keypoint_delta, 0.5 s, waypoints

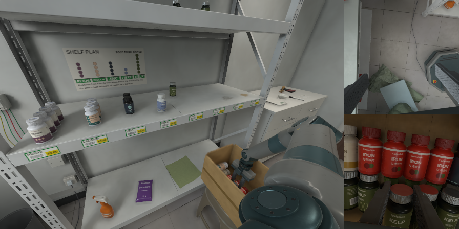R 420 804 522, -12 99 -6, 42 0 -91, 42. L -711 2 -101, 0 100 0, 76 0 64, 128. Base. Head -40 28. Camera 1107, 0 46 89, 100 0 0

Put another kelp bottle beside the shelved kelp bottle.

R484324550495488532510507567 L500500500500500500500500500 B500500500
